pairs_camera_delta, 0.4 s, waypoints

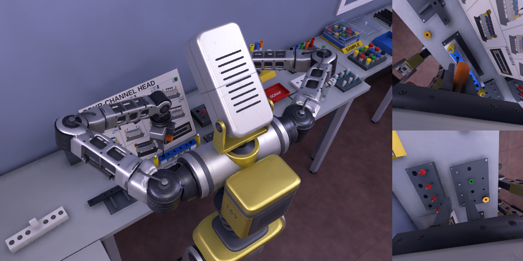R 150 -120 1480, -3 65 76, 56 64 -52, 27. L -121 47 1301, -3 65 76, 22 -74 64, 15. Base. Camera 1216, 3 -65 -76

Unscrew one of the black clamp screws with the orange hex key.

R: position x=+0 y=+0 z=+0 | L: position x=+1 y=+2 z=+0 rotation rx=+1.7 ry=-35.3 rz=-41.4 grip=-15 | base forward=-1 left=+0 turn_left=+0.0
